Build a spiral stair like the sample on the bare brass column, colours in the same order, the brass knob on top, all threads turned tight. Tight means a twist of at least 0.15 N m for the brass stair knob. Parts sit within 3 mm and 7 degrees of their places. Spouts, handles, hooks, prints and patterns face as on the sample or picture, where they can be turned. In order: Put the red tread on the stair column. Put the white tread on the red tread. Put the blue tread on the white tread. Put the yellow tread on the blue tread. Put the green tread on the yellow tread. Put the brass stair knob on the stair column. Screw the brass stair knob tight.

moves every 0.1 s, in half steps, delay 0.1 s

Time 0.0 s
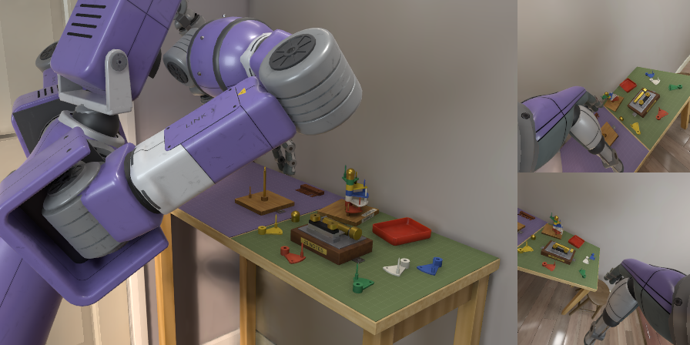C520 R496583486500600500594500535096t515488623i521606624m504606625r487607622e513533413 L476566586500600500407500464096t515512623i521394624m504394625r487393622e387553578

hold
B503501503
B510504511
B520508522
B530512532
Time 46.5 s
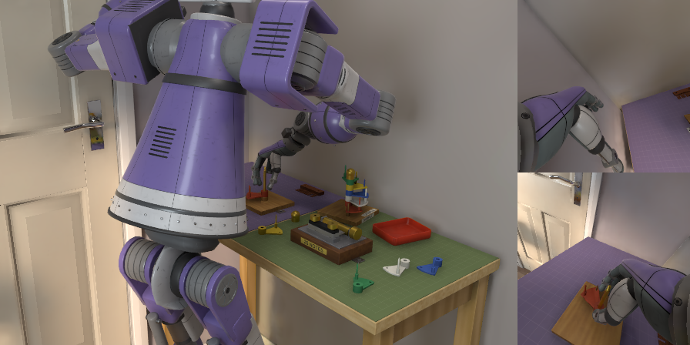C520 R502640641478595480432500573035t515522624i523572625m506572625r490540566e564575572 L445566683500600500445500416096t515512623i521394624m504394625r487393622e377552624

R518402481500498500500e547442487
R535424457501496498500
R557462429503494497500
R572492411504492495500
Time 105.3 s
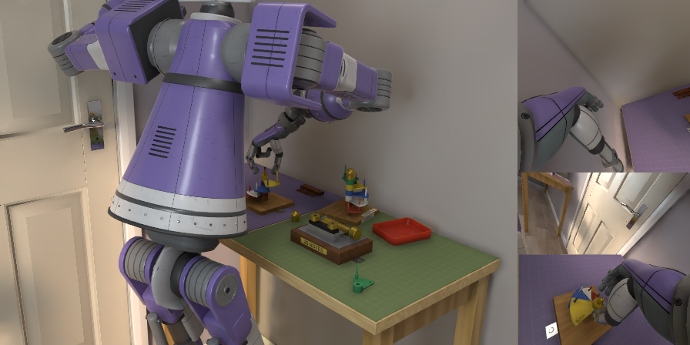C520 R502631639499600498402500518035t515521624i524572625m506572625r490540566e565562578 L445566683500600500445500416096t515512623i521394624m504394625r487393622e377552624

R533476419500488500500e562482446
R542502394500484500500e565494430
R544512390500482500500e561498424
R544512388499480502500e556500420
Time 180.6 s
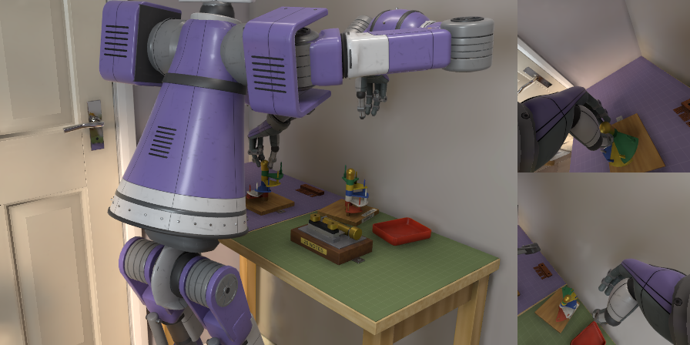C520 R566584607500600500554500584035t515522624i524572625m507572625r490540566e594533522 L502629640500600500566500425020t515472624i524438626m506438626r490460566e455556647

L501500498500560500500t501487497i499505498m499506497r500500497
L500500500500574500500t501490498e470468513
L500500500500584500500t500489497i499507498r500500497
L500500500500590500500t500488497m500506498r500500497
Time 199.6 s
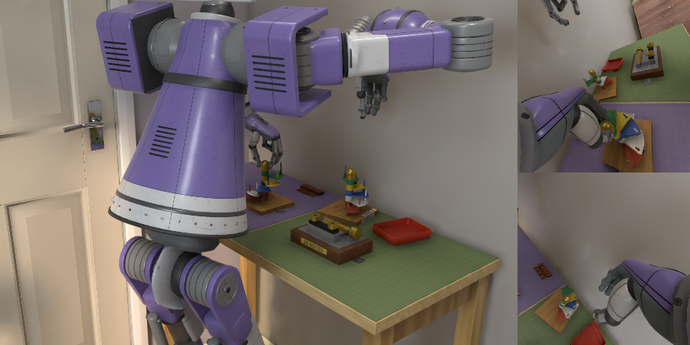C520 R566584606500600500555500584035t515522624i524572625m507572625r490540566e594533522 L502629640499600500405499530015t518468624i523437625m505440625r490457555e419539649

L498498499500552500500t492473488
L498498499500544500500
L498496499500534500500t491473488
L498496499500522500500t490473488
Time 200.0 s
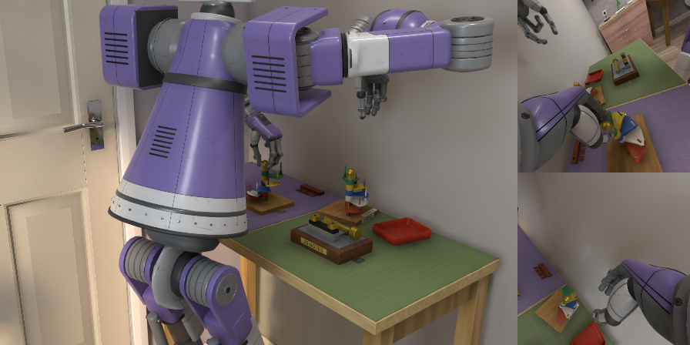C520 R566584607500600500555500584035t515522624i524572625m507572625r490540566e594533522 L502629640500600500419500559015t519468624i523437625m506440625r490457555e420546649

hold
hold
L497498497502512501500t488473488
L498498499502524501500e518500504
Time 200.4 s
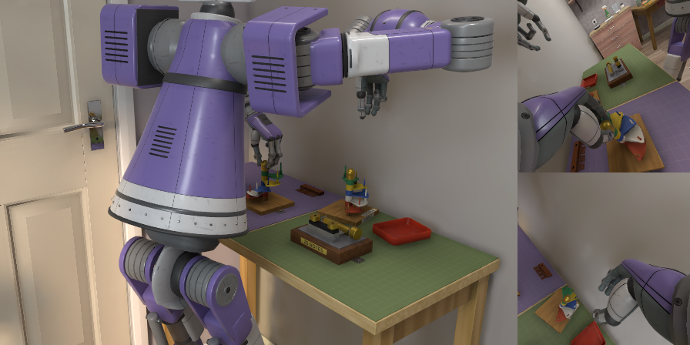C520 R566584607500600500555500584035t515522624i524572625m507572625r490540566e594533522 L502629640500600500423500564015t519468624i523437625m506440625r490457555e421547649

L498498499499538502500
L498498499499546502500
L496498499500552500500
L496498499502552501500e542504502
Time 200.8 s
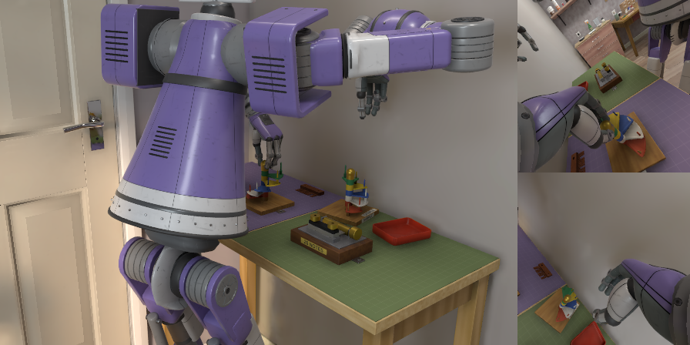C520 R566584607500600500555500584035t515522624i524572625m507572625r490540566e594533522 L502629640500600499448501585014t520468624i522437625m506440625r490457555e428550650

L496498499501542503500
L496498499501532503500m500509496
L494498498500518500500
hold
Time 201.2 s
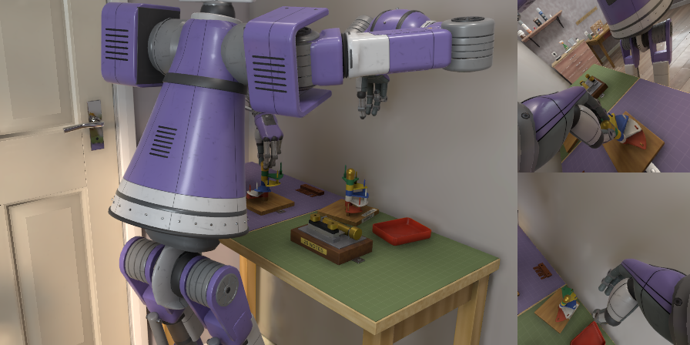C520 R566584607500600500555500584035t515522624i524572625m507572625r490540566e594533522 L503629640500600500467501594014t522468624i522436625m505442624r490457555e433550650

hold
L494498498501504503500
hold
Lt484493496i500500499m500493500
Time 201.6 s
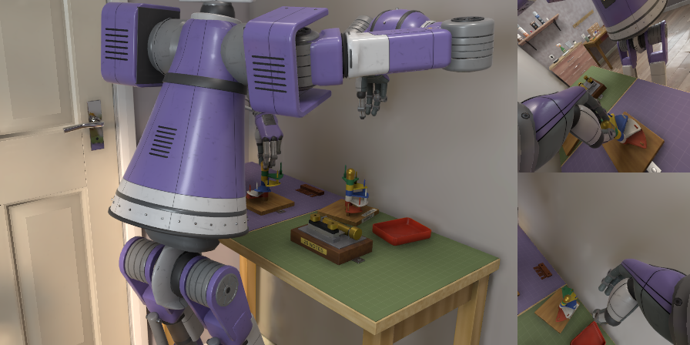C520 R566584607500600500555500584035t515522624i524572625m507572625r490540566e594533522 L503629640500600500467500594014t522468624i522436625m505442625r490457555e433550650

Lt485513498i500494499m501494499
Lm501494499
Lt490515499i500493500m503494499
Lt498503500i500497501m503494499
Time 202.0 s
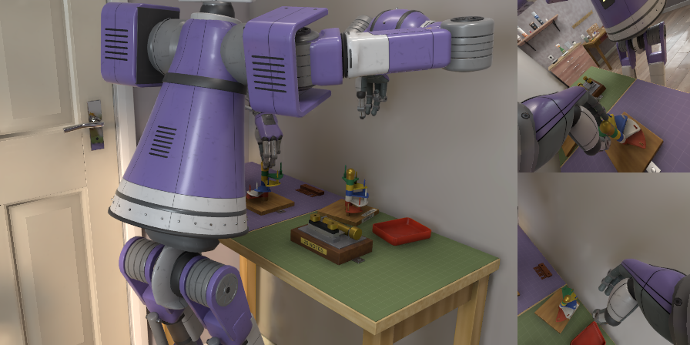C520 R566584606500600500554500584035t515522624i524572625m507572625r490540566e594533522 L502629640500600500468500595034t508481622i522429625m507434623r490457555e433550650

L499500502t500496501i500500501m500493501
Lt499493501m498496502
Lt498495501i499502500m497499502
hold
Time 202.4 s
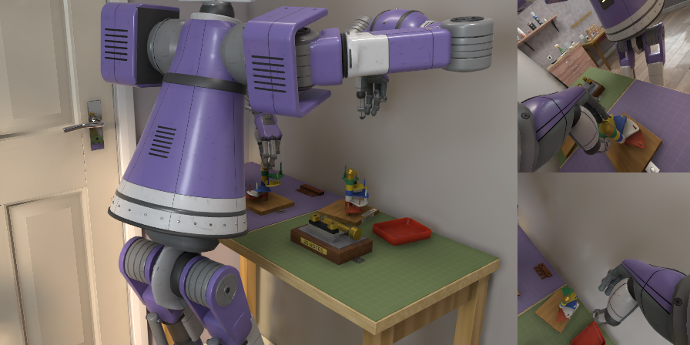C520 R566584607500600500555500584035t515522624i524572625m507572625r490540566e594533522 L502629640499600500468500595031t507475623i522430626m506429625r490457555e433550650

Lm498501500
hold
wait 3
L500502500
hold
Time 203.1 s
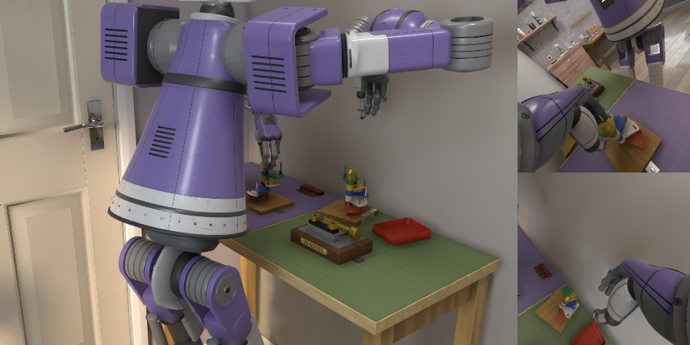C520 R566584606500600500555500584035t515522624i524572625m507572625r490540566e594533522 L502629640499600500468500595029t506474623i521430626m504430625r490457555e433550650

hold
hold
L500488500t509507501i503495500m503495500r500503511
L500470500t509508501i503494500m503494500
L500446500t508507501e490468503
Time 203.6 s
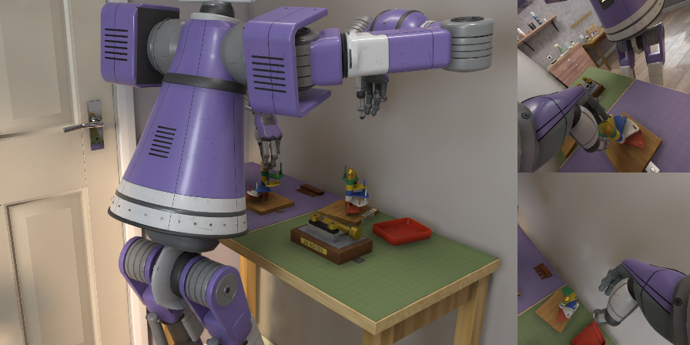C520 R566584606500600500555500584035t515522624i524572625m507572625r490540566e594533522 L502627640499600500468500595035t510478624i523428626m505428625r490460561e433549651

L499426497e486456503
L494414481i500499500e477454500
L489416460e469456497
L481442440e467466497
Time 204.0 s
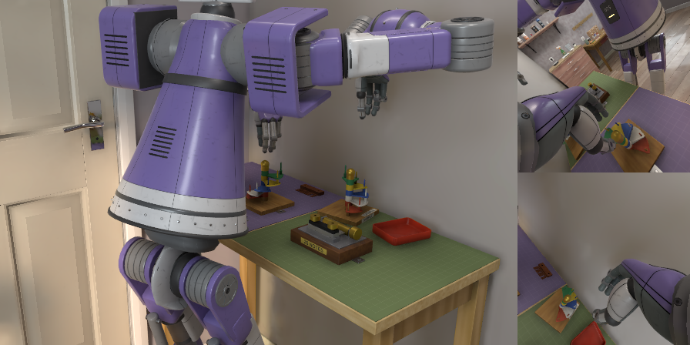C520 R566584607500600500555500584035t515522624i524572625m507572625r490540566e594533522 L501611637500600500468500595043t515482625i524424626m507424625r490460566e428539651

L478470431e470482496
L484486445e480492497
L491492467e488492498
L493500483
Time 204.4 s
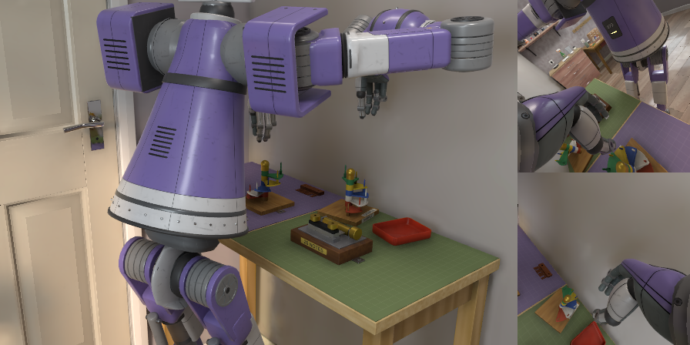C520 R566584606500600499555501584035t515522624i524572625m507572625r490540566e594534522 L497604624499600500468499595044t515483625i524424626m507424625r490460566e423536650

hold
hold
hold
hold
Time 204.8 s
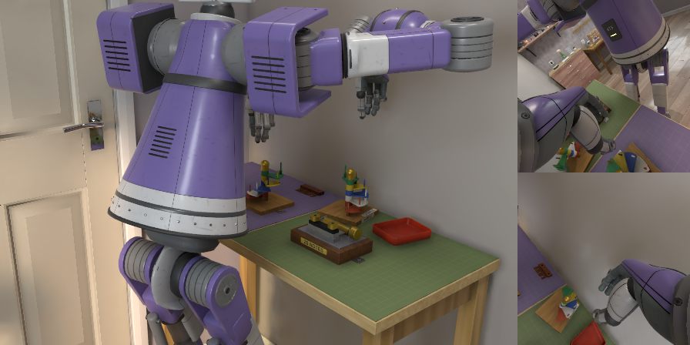C520 R566584606500600500555500584035t515522624i524572625m507572625r490540566e594533522 L497604623499600500468500595044t515483625i524424626m507424625r490460566e423536650

hold
hold
hold
hold
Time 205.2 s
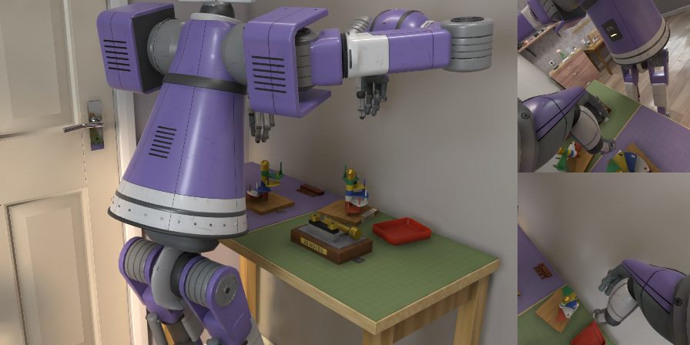C520 R566584606500600500555500584035t515522624i524572625m507572625r490540566e594533522 L497604623499600500468500595044t515483625i524424626m507424625r490460566e423536650

hold
hold
hold
hold
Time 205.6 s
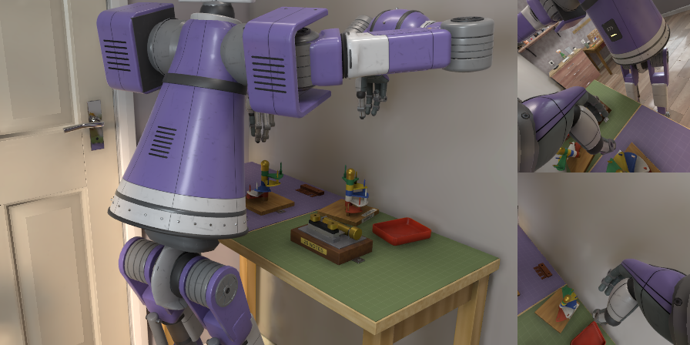C520 R566584606500600500555500584035t515522624i524572625m507572625r490540566e594533522 L497604623499600500468500595044t515483625i524424626m507424625r490460566e423536650

done
